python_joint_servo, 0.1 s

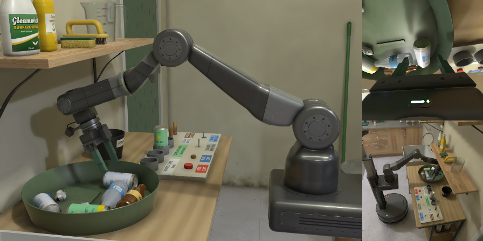R joints -1 69 41 2 95 5, 675 -44 86, -42 3 -91, -7 -100 0, 74. Torso joints 458. Base. Camera 189 1131 538, 20 -95 -24, -98 -21 -1
arm.servo_j([-0.020, 1.203, 0.708, 0.039, 1.661, 0.085])
arm.gripper.move(0.074)
torso.move(0.458)
base.move(0.000, 0.000, 0.000)

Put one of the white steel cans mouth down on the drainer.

arm.servo_j([-0.019, 1.213, 0.719, 0.038, 1.639, 0.084])
